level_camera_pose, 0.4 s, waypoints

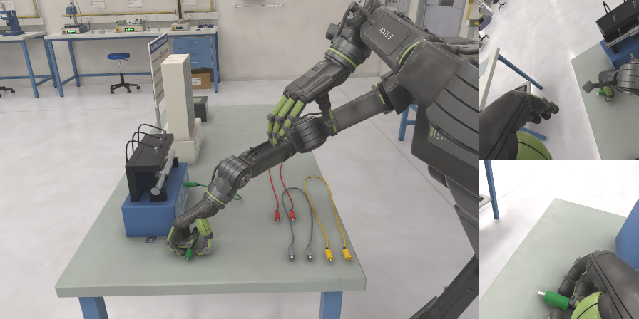R -133 570 713, -2 90 -44, -100 0 4, 8, tips 18 30 106, 18 64 107, 6 44 74, -10 40 66, -21 39 60. L 112 258 678, 0 100 0, 98 0 20, 96, tips 15 12 123, 21 -106 124, 4 -106 125, -13 -107 122, -28 -104 102. Base. Camera 1446, -1 41 91, 100 3 0
R467642428498590456400500504008t500500500i500500500m500500500r500500500l500500500 L528564419500600500598500520096t500500500i500500500m500500500r500500500l500500500 B500500500

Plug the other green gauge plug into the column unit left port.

R466642428498590456400500504002t500503500i501492500m500500499r500500499 B500501500
